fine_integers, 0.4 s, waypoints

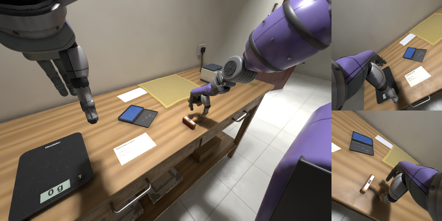R 461 -416 848, -1 0 -100, 100 0 -1, 28, tips 15 17 124, 15 76 125, 6 44 74, -10 40 66. L 448 -55 1042, 0 0 -100, -100 0 0, 96, tips 15 12 123, 21 -106 124, 4 -106 125, -13 -107 122. Camera 196 -53 1166, 64 -49 -59, -60 -80 0
46108,-41607,84843,-22184,-22147,22,2823,1496,1676,12405,1535,7640,12501,614,4358,7407,-996,4011,6599,44845,-5505,104178,-22208,22216,-3,9600,1506,1199,12309,2107,-10569,12422,399,-10624,12529,-1252,-10686,12156

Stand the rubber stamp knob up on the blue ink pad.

46288,-41587,81871,-22221,-22171,-27,2938,1568,1589,12406,1497,7739,12552,614,4357,7393,-996,4011,6586,44823,-5504,104187,-22214,22214,6,9600,1506,1199,12309,2107,-10569,12422,399,-10624,12529,-1252,-10686,12156
